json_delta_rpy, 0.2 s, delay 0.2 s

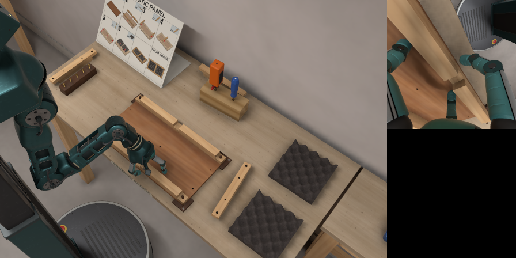R 307 -76 33, -3 0 -100, -68 73 2, 104, tips 0 -79 150, 21 12 153, -67 38 150. Base. Camera 46 -744 1351, 32 44 -84, 81 -59 0

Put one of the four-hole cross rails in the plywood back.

{"arm": {"grip": 0.68, "thumb": {"thumb_x": 0.0, "thumb_y": 1.3, "thumb_z": 0.2}, "index": {"index_x": 0.3, "index_y": 0.3, "index_z": -1.1}}}
